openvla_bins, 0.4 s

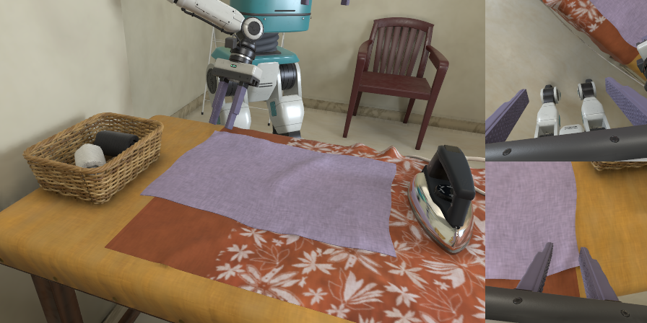R -58 -108 951, -30 95 8, -82 -30 49, 44. L 229 -443 949, -4 88 48, -89 18 -41, 128. Camera 409, 4 -88 -48

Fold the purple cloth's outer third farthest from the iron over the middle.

124 146 133 129 127 126 85 128 128 128 128 128 128 255
